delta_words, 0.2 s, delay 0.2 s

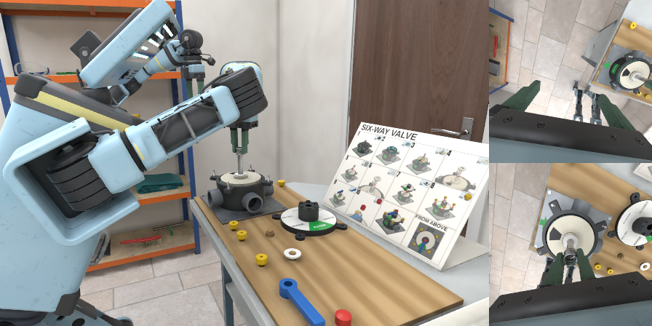R -22 242 999, -1 100 1, 85 1 -53, 25. L -189 96 1249, 0 100 0, 48 0 -88, 110. Base. Camera 442, -1 28 96, 100 3 0

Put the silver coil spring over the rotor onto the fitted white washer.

R down 47 close 24 L right 0
